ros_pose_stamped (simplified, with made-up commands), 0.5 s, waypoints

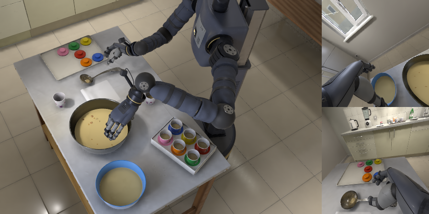R 550 -93 116, 68 15 -71, 15 -99 -6, 39, tips 15 20 125, 24 74 126, 6 74 125, -10 40 66, -22 39 60. L 539 472 336, 0 0 -100, -85 -52 0, 96, tips 15 12 123, 21 -106 124, 4 -106 125, -13 -107 122, -28 -104 102. Base. Camera 594 1250 1522, -15 -57 -80, -98 16 8
right_pose: {position: {x: 0.5495, y: -0.0930, z: 0.1164}, orientation: {x: -0.924, y: -0.060, z: -0.374, w: 0.056}}
right_gripper: {position: 0.0393}
right_thumb: {thumb_x: 0.0149, thumb_y: 0.0196, thumb_z: 0.1245}
right_index: {index_x: 0.0236, index_y: 0.0740, index_z: 0.1257}
right_middle: {middle_x: 0.0062, middle_y: 0.0739, middle_z: 0.1251}
right_ring: {ring_x: -0.0098, ring_y: 0.0400, ring_z: 0.0659}
right_little: {little_x: -0.0215, little_y: 0.0391, little_z: 0.0598}
left_pose: {position: {x: 0.5391, y: 0.4721, z: 0.3361}, orientation: {x: -0.872, y: 0.490, z: 0.001, w: 0.000}}
left_gripper: {position: 0.0960}
left_thumb: {thumb_x: 0.0150, thumb_y: 0.0120, thumb_z: 0.1231}
left_index: {index_x: 0.0211, index_y: -0.1057, index_z: 0.1242}
left_middle: {middle_x: 0.0040, middle_y: -0.1062, middle_z: 0.1253}
left_ring: {ring_x: -0.0126, ring_y: -0.1069, ring_z: 0.1215}
left_little: {little_x: -0.0282, little_y: -0.1044, little_z: 0.1022}
base: {forward: 0.0000, left: 0.0000, turn_left: 0.000}

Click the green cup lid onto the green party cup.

right_pose: {position: {x: 0.6084, y: -0.1642, z: 0.1237}, orientation: {x: -0.908, y: -0.324, z: -0.263, w: 0.039}}
right_gripper: {position: 0.0411}
right_thumb: {thumb_x: 0.0150, thumb_y: 0.0192, thumb_z: 0.1245}
right_index: {index_x: 0.0236, index_y: 0.0746, index_z: 0.1257}
right_middle: {middle_x: 0.0062, middle_y: 0.0751, middle_z: 0.1251}
right_ring: {ring_x: -0.0098, ring_y: 0.0400, ring_z: 0.0660}
right_little: {little_x: -0.0211, little_y: 0.0394, little_z: 0.0593}
left_pose: {position: {x: 0.5392, y: 0.4717, z: 0.3364}, orientation: {x: -0.872, y: 0.490, z: 0.001, w: 0.000}}
